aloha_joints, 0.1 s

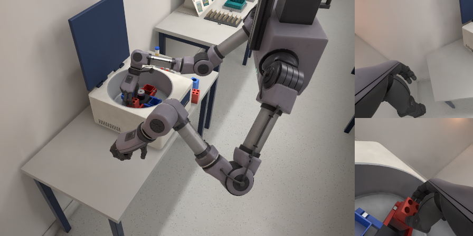R joints 39 -6 60 30 -84 -66, 620 -115 177, 1 1 -100, 34 94 1, 36, tips 15 21 124, 23 72 125, 5 72 125, -12 43 56, -28 40 50. L joints 19 40 122 38 -98 20, 505 400 401, 0 1 -100, -100 0 0, 62, tips 15 -8 125, 24 -85 125, 5 -85 126, -11 -40 66, -27 -38 59. Torso joints 527. Base. Camera 326 979 1183, 4 -70 -71, -100 -9 4
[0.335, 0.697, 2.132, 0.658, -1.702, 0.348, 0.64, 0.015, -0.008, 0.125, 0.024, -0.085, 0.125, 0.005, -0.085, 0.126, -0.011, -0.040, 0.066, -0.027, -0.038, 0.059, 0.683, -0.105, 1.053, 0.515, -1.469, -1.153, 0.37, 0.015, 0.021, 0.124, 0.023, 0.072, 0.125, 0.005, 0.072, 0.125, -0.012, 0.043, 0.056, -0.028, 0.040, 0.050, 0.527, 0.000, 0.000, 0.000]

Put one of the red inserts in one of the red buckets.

[0.332, 0.702, 2.135, 0.662, -1.701, 0.352, 0.64, 0.015, -0.008, 0.125, 0.024, -0.085, 0.125, 0.005, -0.085, 0.126, -0.012, -0.040, 0.066, -0.027, -0.038, 0.059, 0.687, -0.102, 0.995, 0.516, -1.433, -1.175, 0.22, 0.021, 0.067, 0.103, 0.021, 0.047, 0.117, 0.005, 0.048, 0.115, -0.012, 0.043, 0.056, -0.027, 0.040, 0.051, 0.527, 0.000, 0.000, 0.000]
